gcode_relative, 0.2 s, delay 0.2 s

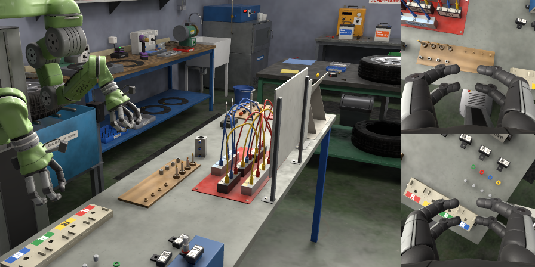R 485 -309 208, 26 17 -95, 54 -84 0, 28, tips 18 -22 131, 18 22 131, -18 21 130, -18 -21 130. L 367 188 224, 50 7 -86, 14 -99 0, 27, tips 18 22 131, 18 -21 130, -18 -21 130, -18 21 130. Base. Camera 1244 -983 720, -43 84 -34, 89 46 1

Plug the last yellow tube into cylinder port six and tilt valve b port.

T1 G91 G1 X2.8 Y-0.4 Z-1.4 A0.0 B0.2 C0.0 S27.6
T2 G91 G1 X2.8 Y-0.1 Z-0.9 A0.0 B0.1 C0.0 S27.2
M100 (base) 0.0 0.1 -0.1
